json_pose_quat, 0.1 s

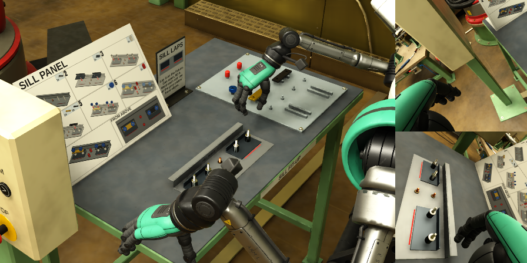R 489 -229 78, 2 1 -100, 61 79 2, 35, tips 15 22 124, 24 72 126, 7 71 125, -10 40 66, -21 39 59. L 352 481 229, 0 0 -100, -100 0 0, 96, tips 15 12 123, 21 -106 124, 4 -106 125, -13 -107 122, -28 -104 102. Base. Camera -46 1108 1029, 38 -72 -59, -88 -47 1
{"right": {"position": [0.489, -0.229, 0.078], "rotation": [0.009, 0.321, 0.947, 0.010], "gripper": 0.035, "thumb": [0.015, 0.022, 0.124], "index": [0.024, 0.072, 0.126], "middle": [0.007, 0.071, 0.125], "ring": [-0.010, 0.040, 0.066], "little": [-0.021, 0.039, 0.059]}, "left": {"position": [0.352, 0.481, 0.229], "rotation": [0.001, 0.707, -0.707, 0.001], "gripper": 0.096, "thumb": [0.015, 0.012, 0.123], "index": [0.021, -0.106, 0.124], "middle": [0.004, -0.106, 0.125], "ring": [-0.013, -0.107, 0.122], "little": [-0.028, -0.104, 0.102]}, "base": [0.000, 0.000, 0.000]}

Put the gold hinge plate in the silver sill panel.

{"right": {"position": [0.497, -0.255, 0.078], "rotation": [0.012, 0.398, 0.917, 0.012], "middle": [0.007, 0.072, 0.125], "ring": [-0.010, 0.041, 0.066]}}
